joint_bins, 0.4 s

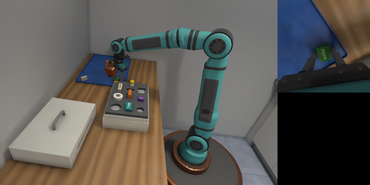R joints 12 4 107 0 69 -90, 668 -124 853, 0 0 -100, -98 20 0, 52. Base. Camera 322 850 1442, 16 -82 -55, -96 -26 12

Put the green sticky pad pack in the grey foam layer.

128 128 128 127 128 129 77 128 128 128
